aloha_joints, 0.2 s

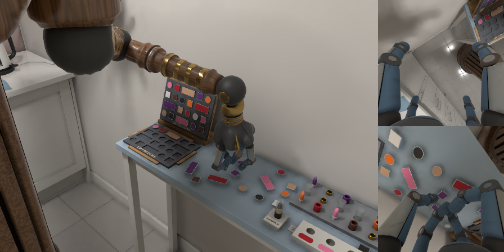R joints -37 75 113 131 128 82 7, 475 -436 56, 18 -6 -98, 29 96 0, 25, tips 0 -22 179, 34 0 132, 0 22 179, 17 0 149. L joints 54 99 -87 110 -80 90 -34, 642 258 328, 0 0 -100, 0 -100 0, 195, tips 0 110 179, 110 0 179, 0 -110 179, -110 0 179. Torso joints 416. Base. Camera -353 -693 709, 76 39 -52, 46 -89 0
[0.948, 1.736, -1.517, 1.919, -1.399, 1.563, -0.596, 1.00, 0.000, 0.110, 0.179, 0.110, 0.000, 0.179, 0.000, -0.110, 0.179, -0.110, 0.000, 0.179, -0.649, 1.305, 1.979, 2.288, 2.237, 1.430, 0.115, 0.13, 0.000, -0.022, 0.179, 0.034, 0.000, 0.132, 0.000, 0.022, 0.179, 0.017, 0.000, 0.149, 0.416, 0.000, 0.000, 0.000]

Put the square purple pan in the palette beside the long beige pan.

[0.948, 1.736, -1.517, 1.919, -1.399, 1.563, -0.596, 1.00, 0.000, 0.110, 0.179, 0.110, 0.000, 0.179, 0.000, -0.110, 0.179, -0.110, 0.000, 0.179, -0.649, 1.294, 1.999, 2.269, 2.257, 1.413, 0.121, 0.13, 0.000, -0.023, 0.179, 0.035, 0.000, 0.132, 0.000, 0.023, 0.178, 0.017, 0.000, 0.149, 0.416, 0.000, 0.000, 0.000]
